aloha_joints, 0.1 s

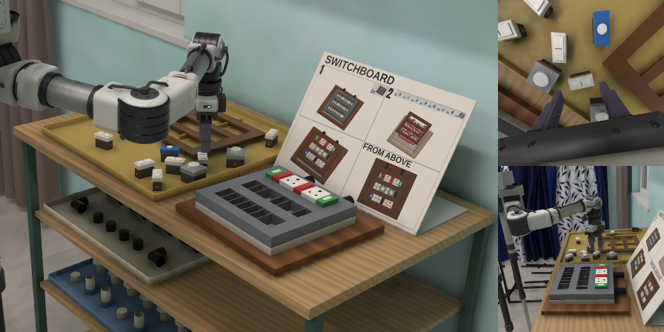R joints 77 86 -86 111 88 -95 74, 674 -169 76, 0 0 -100, 64 77 0, 57. Torso joints 633. Base. Camera -545 -1455 818, 66 62 -41, 70 -71 5
[1.339, 1.495, -1.503, 1.938, 1.528, -1.658, 1.285, 0.52, 0.633, 0.000, 0.000, 0.000]

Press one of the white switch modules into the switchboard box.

[1.340, 1.491, -1.508, 1.938, 1.522, -1.655, 1.286, 0.52, 0.633, 0.000, 0.000, 0.000]
